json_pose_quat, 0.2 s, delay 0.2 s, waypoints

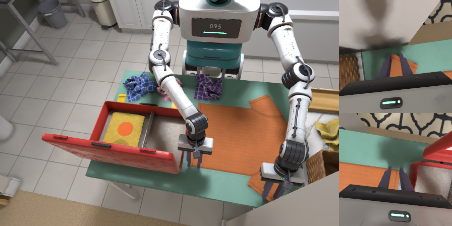R 663 -19 28, 26 0 -97, 1 -100 0, 30. L 739 286 28, 36 1 -93, 1 -100 0, 29. Base. Camera 932 14 932, -48 -18 -86, -19 98 -9
{"right": {"position": [0.663, -0.019, 0.028], "rotation": [0.000, -0.991, -0.003, -0.130], "gripper": 0.030}, "left": {"position": [0.739, 0.286, 0.028], "rotation": [0.002, -0.983, -0.003, -0.183], "gripper": 0.029}, "base": [0.000, 0.000, 0.000]}

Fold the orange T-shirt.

{"right": {"position": [0.663, -0.019, 0.026]}, "left": {"position": [0.739, 0.286, 0.026], "rotation": [0.003, -0.983, -0.005, -0.182]}, "base": [0.000, 0.000, -0.001]}
